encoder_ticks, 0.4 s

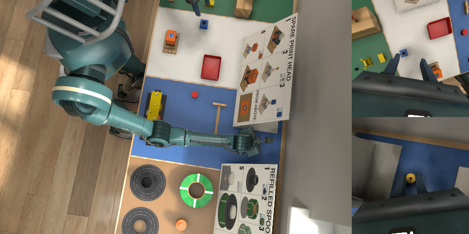R joints 49 6 -10 47 24 -66 156, 694 -195 26, 47 23 -85, 43 -90 0, 24. L joints 76 84 -78 133 -100 70 20, 379 290 174, 31 -17 -94, -49 -87 -1, 54. Torso joints 371. Base. Camera 382 -445 1368, -3 22 -98, 99 16 1
2603,2115,1930,2587,2326,1297,3820,24,2910,3004,1155,3556,910,2845,2276,54,371,0,0,2048

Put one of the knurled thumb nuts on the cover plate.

2558,2149,1923,2808,2359,1132,3842,16,2909,3004,1154,3556,908,2843,2277,54,372,0,0,2048
